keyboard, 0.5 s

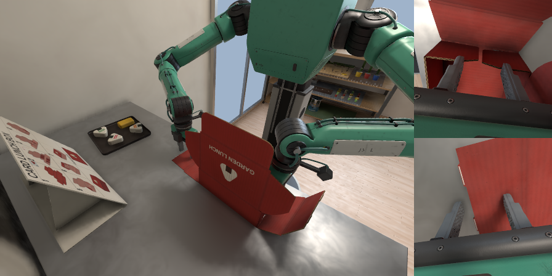R -84 555 617, 4 100 -4, 72 -6 -69, 60. L 196 484 354, 0 100 -1, -69 0 -72, 57. Base. Camera 570, 0 62 79, 100 0 0

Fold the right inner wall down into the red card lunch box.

R> d14 r2 s11 L> a1
